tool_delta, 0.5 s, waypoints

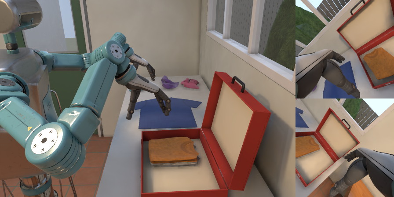R -15 333 690, 0 100 0, 97 0 25, 96, tips 15 -12 123, 21 106 124, 4 106 125. L -46 376 1166, 0 100 0, -97 0 -25, 96, tips 15 12 123, 21 -106 124, 4 -106 125. Base. Camera 749, -2 38 92, 100 5 0

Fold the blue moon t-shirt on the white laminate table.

R500500500500500500500 L500500500 B519605476
